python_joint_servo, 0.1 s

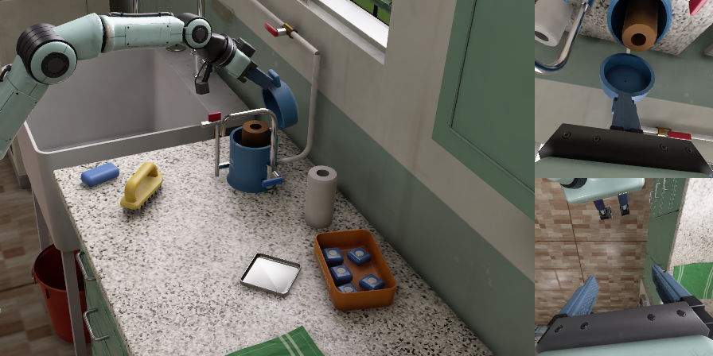R joints -65 31 -27 44 -6 115 37, 293 47 377, 0 0 -100, 0 100 0, 94. L joints 89 11 3 68 15 32 -14, 39 836 255, 14 75 -64, -98 18 0, 0. Torso joints 312. Camera 1282 -95 1019, -66 51 -55, 59 81 4
right.servo_j([-1.137, 0.547, -0.475, 0.770, -0.112, 2.010, 0.642])
right.gripper.move(0.094)
left.servo_j([1.553, 0.188, 0.056, 1.182, 0.264, 0.553, -0.236])
left.gripper.move(0.000)
torso.move(0.312)

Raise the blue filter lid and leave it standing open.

right.servo_j([-1.135, 0.548, -0.475, 0.767, -0.112, 2.012, 0.641])
left.servo_j([1.524, 0.312, 0.047, 1.001, 0.232, 0.534, -0.202])
